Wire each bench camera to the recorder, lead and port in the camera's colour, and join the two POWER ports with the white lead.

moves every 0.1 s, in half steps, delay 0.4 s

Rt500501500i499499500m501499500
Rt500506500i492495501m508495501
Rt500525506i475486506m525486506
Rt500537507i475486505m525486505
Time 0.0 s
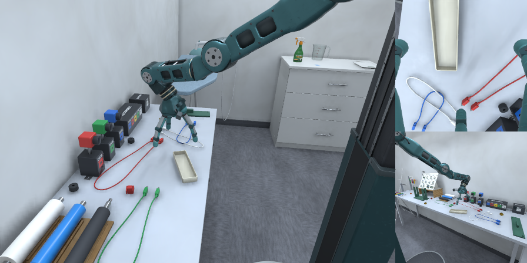C526 R481615481500600500402500521148t500416653i573542653m427542653e517534454

Rt500537505i475486503m525486503
Rt500541497i475486500m525486500
Rt500543488i476486497m524486497
Rt500542481i477486495m523486495
Rt500537474
Rt500531471
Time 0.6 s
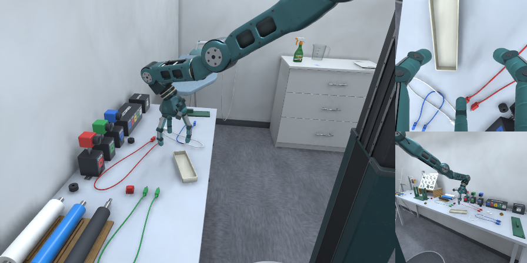C526 R481615481500600500402500521081t500456659i544526658m456526658e517534454

Rt500524475
Rt500518479
Rt500509484
hold
R472500486508500509500t500500494
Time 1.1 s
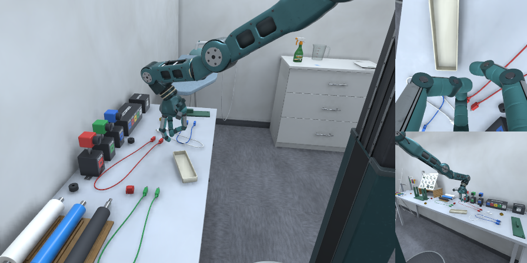C526 R481615481500600500402500521021t500512631i519511653m481511653e517534454

R429498466518498522500t500499496
R395490431527498532500
R380480401529500539500
R386470372527502545500
R401458350520504547500
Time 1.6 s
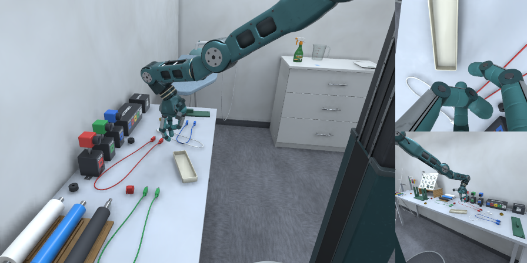C526 R477615479496600503402495521030t500529606i518510653m482510653e517536450

R425450334511506548500t500500501
R450444324505506545500
R477442319500506543500t500501502
R501440316492504539500
R523442317485504535500
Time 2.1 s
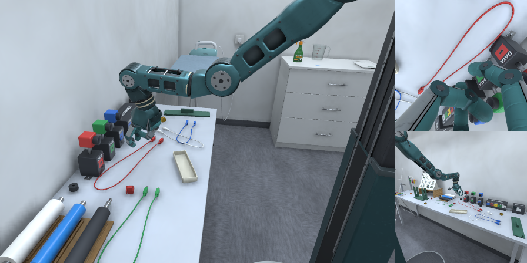C526 R448607450462589525411457518030t500529604i518510653m482510653e521547426

R546442322481504531500
R568444328476504527500
R587448336472504523500
R603452345471502517500
R618456356468502512500
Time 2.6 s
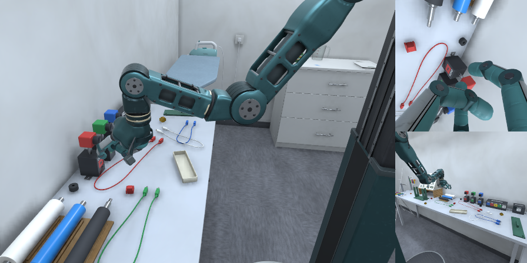C526 R445593409437574526430432523031t500530606i518510653m482510653e532555411

R633462366466500505500
R644468377466500496500
R654474391468498490500
R664480403469496486500
R670488418472496480500
